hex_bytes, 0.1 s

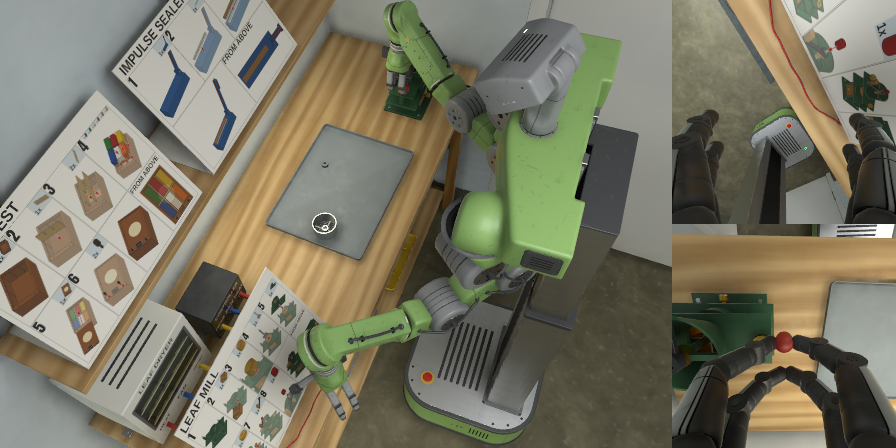R 81 1403 1317, 0 100 -1, -37 -1 -93, 12, tips 19 -13 146, 18 15 146, -18 7 146, -18 -4 146. L -124 1432 432, 0 100 0, -55 0 83, 126, tips 18 74 147, 18 -74 147, -18 -74 147, -18 74 147. Base. Camera 1580, -7 85 52, 100 8 0

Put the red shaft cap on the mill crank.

7D26C4792800800800FFF800800800800800800800800800800800800800800800800800800000800800800800800800800800800800800800800800800
